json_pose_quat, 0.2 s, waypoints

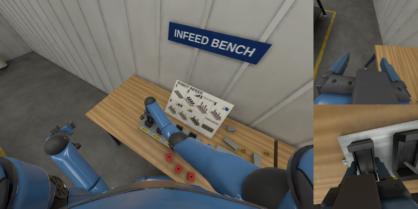R 571 28 42, 0 0 -100, -57 -82 0, 56. L 393 507 264, 58 55 -60, 71 -70 5, 94. Base. Camera 106 -2 851, 61 -2 -80, -3 -100 0
{"right": {"position": [0.571, 0.028, 0.042], "rotation": [0.001, 0.955, -0.298, 0.000], "gripper": 0.056}, "left": {"position": [0.393, 0.507, 0.264], "rotation": [0.151, -0.821, -0.355, -0.421], "gripper": 0.094}, "base": [0.000, 0.000, 0.000]}

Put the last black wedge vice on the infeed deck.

{"right": {"position": [0.572, 0.028, 0.047], "rotation": [0.001, 0.955, -0.298, 0.001], "gripper": 0.046}, "left": {"position": [0.393, 0.507, 0.265], "rotation": [0.151, -0.820, -0.355, -0.422]}}
